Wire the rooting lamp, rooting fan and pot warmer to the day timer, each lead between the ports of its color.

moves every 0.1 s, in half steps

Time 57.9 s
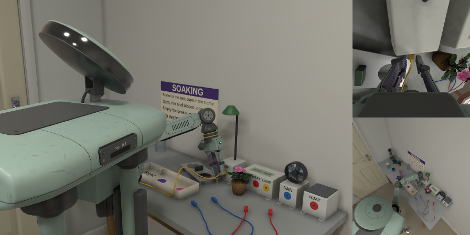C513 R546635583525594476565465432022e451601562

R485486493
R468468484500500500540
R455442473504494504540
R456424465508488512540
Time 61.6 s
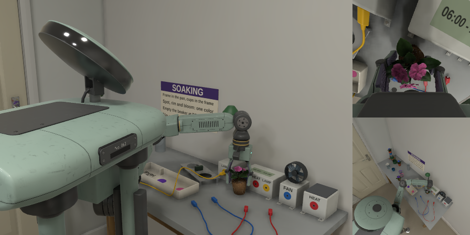C513 R562633556500600500592500461063e472582556

R500500500500500500494
hold
R500500500500500500494
hold
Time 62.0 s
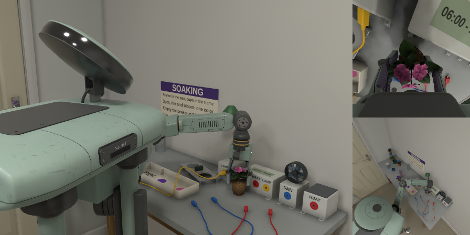C513 R562633556500600500592500461061e472582556

R500498500
R500484500
R500468500
R500452500
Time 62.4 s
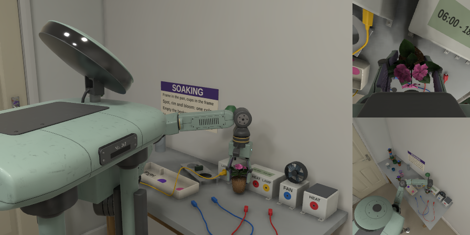C513 R562629556500600500592500461061e473581556

R500446500
R500452500
R500466500
R500480500
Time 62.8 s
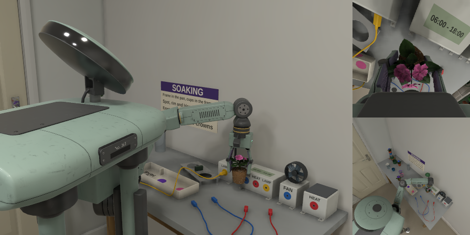C513 R562620556500600500592500461061e473577554

hold
hold
hold
hold
R479500504
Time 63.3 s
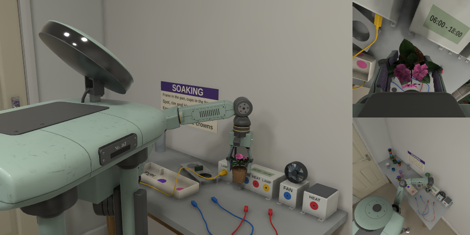C513 R562619556500600500592500461061e474576554

R456498509
R435496515
R426496518e426494507
R422498522e424494504
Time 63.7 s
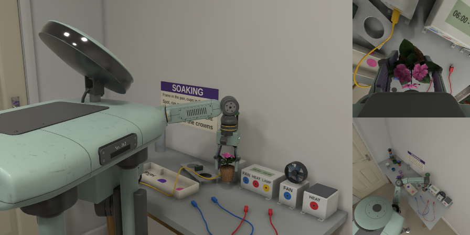C513 R548619559501600500592500461061e461576556

R420498526
R426498535
R430500542
R434500549
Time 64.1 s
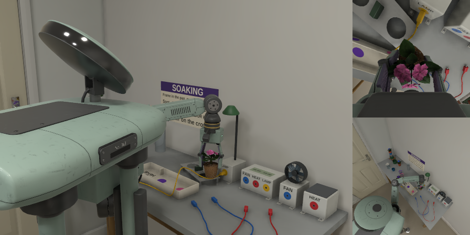C513 R533619566501600500592499461061e446576556

R436500555
R439500558
R439500558
R440500559
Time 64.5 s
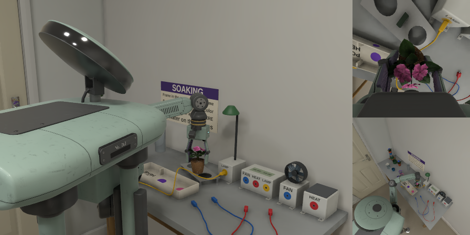C513 R520619578500600500592499461061e436579555

R442500561500498500500
R446500562501494501500
R449500565501492501500
R452500568500490500500
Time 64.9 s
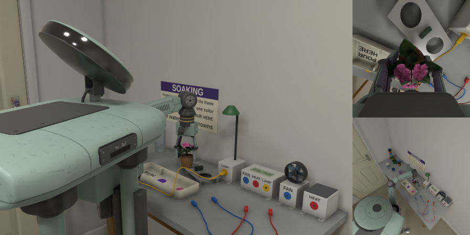C513 R509619591500600500593500464061e430581554

R454500571500490500500
R456500570501488501500
R456500570501488501500
R456500572501488501500
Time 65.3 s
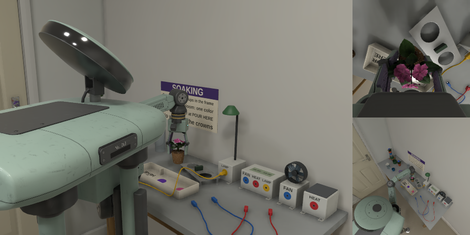C513 R500619606500600499596500472061e430582554

R456500572500488500500
R457500571501488499500
R456500570503488500500
R457502568501488501500
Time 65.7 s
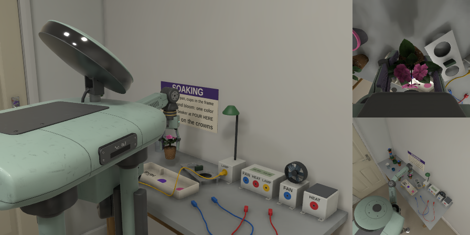C513 R490619621500600499598499481061e432583555

R462504564501490501500
R472514549501492501500
R484526529
R494534514503498500500
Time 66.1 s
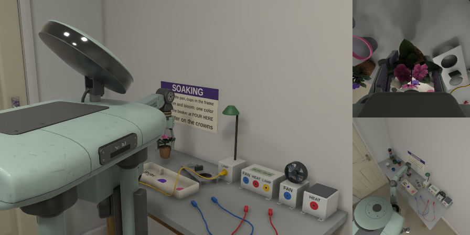C513 R485622629500600499599500485061e437584557

R497536506
R499536501
R501536499
R501534499
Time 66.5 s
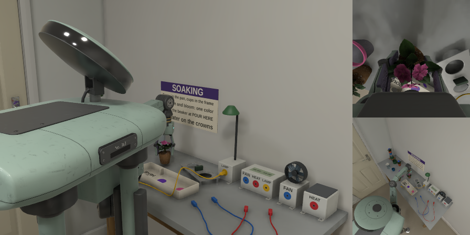C513 R485630630500600500599500486061e434588557

R500530500500500500540
R500516500500500500540
R501506499500500500540
R501500499500500500540
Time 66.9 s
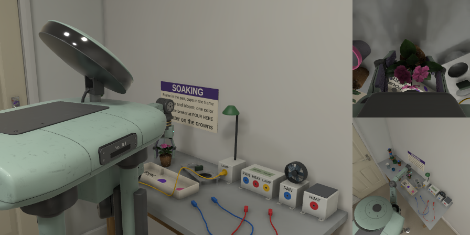C513 R485633630500600500599500486076e433590558

R500500500500500500540
R500500500499500499540
hold
R500500500500500500500
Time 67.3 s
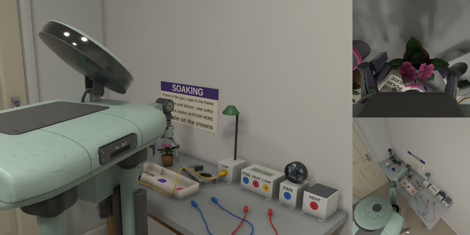C513 R485633630500600500599500486110e433590558

hold
hold
R500496500
R500482500
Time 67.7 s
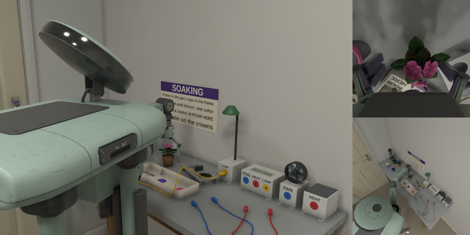C513 R485633630500600500599500486120e433590558

R500462500
R500438500
R500428500
R500438500
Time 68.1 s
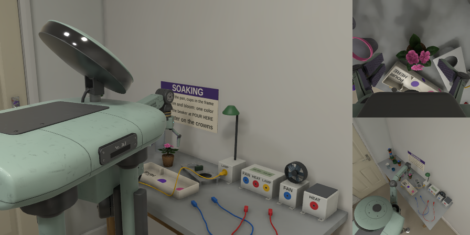C513 R485620630500600500599500486120e436584557

R500458500
R500480500
hold
hold
hold
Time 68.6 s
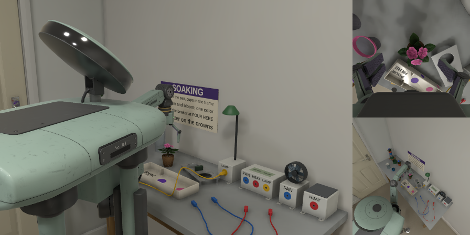C513 R485616630500600500599500486120e439582557

R499482487501500499460
R499464470503502497460
R511456442506502494460
R528466416506502492460
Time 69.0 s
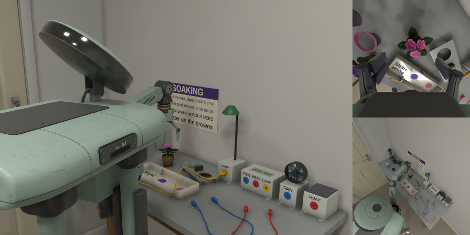C513 R486611624502600502599498485106e433579554

R544484401503502494460
R551502399497502500460
R558512398494502503460
R561516398494502503460
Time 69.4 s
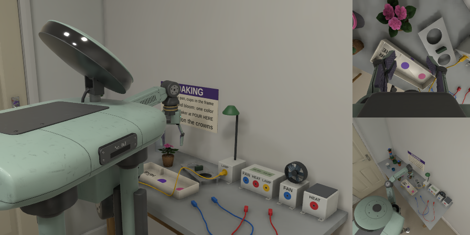C513 R496610603503600503599497484070e424577551

R559516400496502504460e506488497
R562516397494504506468e516486499
R565516400
R566518407496502501500
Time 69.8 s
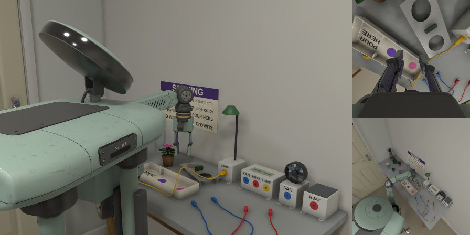C513 R508613582500600501598500482033e426575550

R570520408497502500500
R573520411
R577522410499502499500
R576522411499504499500
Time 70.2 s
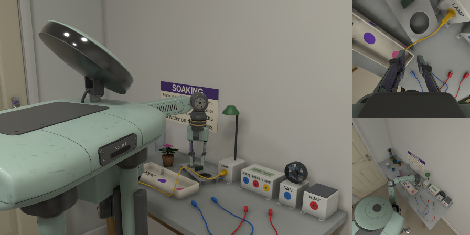C513 R523617564500600500598500481028e435574552

R576522414
R574520416e570504513
R576520411499502499500e582518516
R574522413e585516511
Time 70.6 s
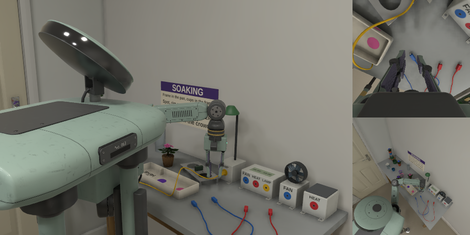C513 R539621546500600500598500479028e450574555

R573522414500502500500
R573522414500504500500
R573526414
R569530421499502499500e586518492
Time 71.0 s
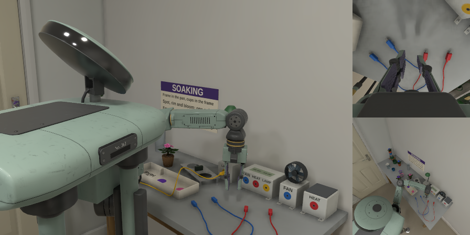C513 R554626528499600500597501477028e468575554

R554532438e572534498
R538532459e551536501
R520524478
R509510492
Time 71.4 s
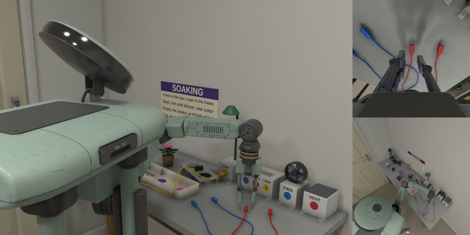C513 R562633518499600500597501477028e480580554

hold
hold
hold
R499514501500504500500
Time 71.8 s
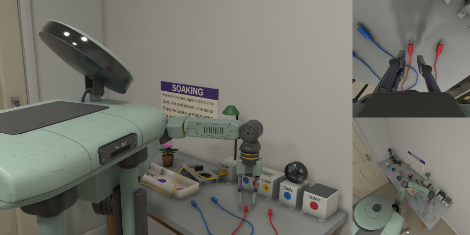C513 R563633518500600500597500477028e480580554

R499528501500506500500
R497538503500506500500
R497538503500504500500
R499532501
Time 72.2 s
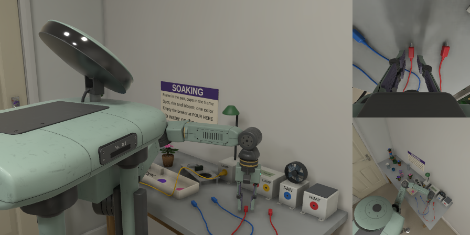C513 R562640518500600500596500473028e480584555

R500524500
R500514500
hold
hold
R500498500500500500471
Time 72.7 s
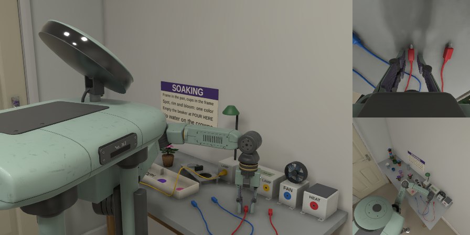C513 R562643518500600500596500473028e480586555

hold
hold
hold
hold
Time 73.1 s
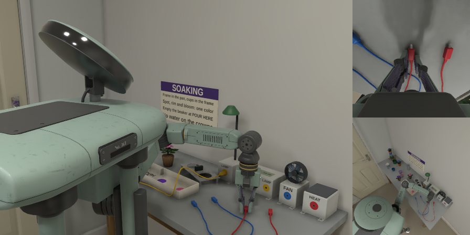C513 R562643518500600500596500473013e480585555

hold
R500498500
R500482500500504500500
R501464501500510500500
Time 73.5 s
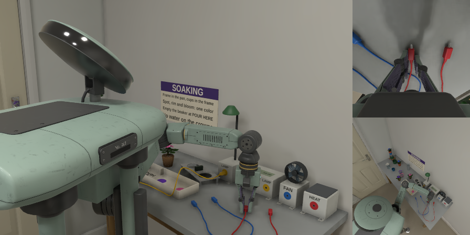C513 R562642518500600500596500472013e480585555

R502444514500518500500
R505438528500526500500
R507452551501532499500
R511474570501534499500
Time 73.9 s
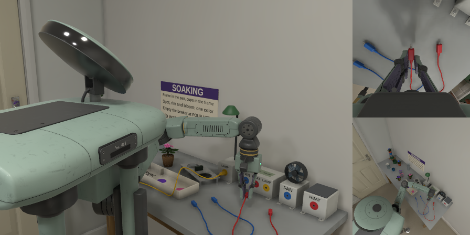C513 R563630524501600500590500456013e479582555

R513496581503534500500
R515504585503534500500
R518510580501532499500
R521516568501528499500
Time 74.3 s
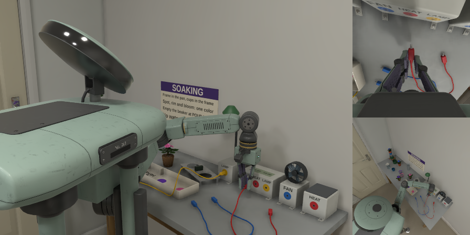C513 R566630541501600500577499436013e478586556

R523522547503522500500
R520522530503514500500
R514514514
hold
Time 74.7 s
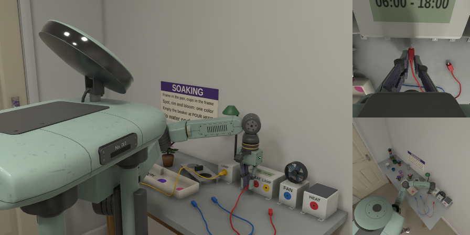C513 R570634548501600501569500428013e481588556

hold
hold
R508502509500502500500
R515506516
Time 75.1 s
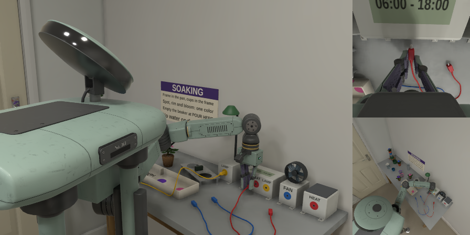C513 R571634549501600501569500427013e481589556

R515506516500502500500
R511502512
R510498510
R510498510
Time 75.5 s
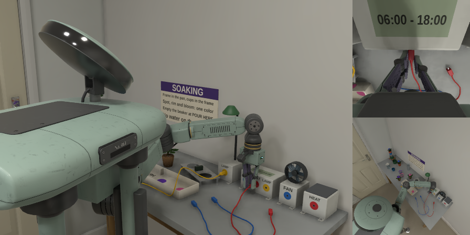C513 R573635551501600501568500427013e484589555

R514500512
R518502516504500496500
R519504520
R522504523504500493500
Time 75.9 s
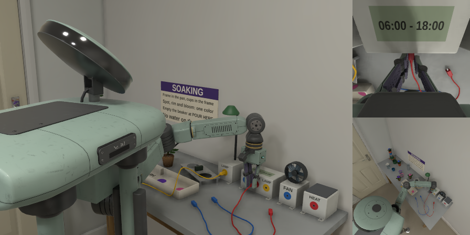C513 R575634552501600501568500426013e486589555

R521504522
R523504522504498493500
hold
hold
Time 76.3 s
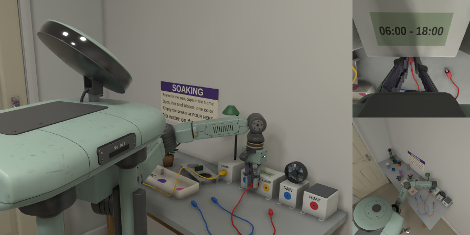C513 R576635553500600501568500427014e487589554

hold
hold
R507502507503500494500
R500500500502500496500
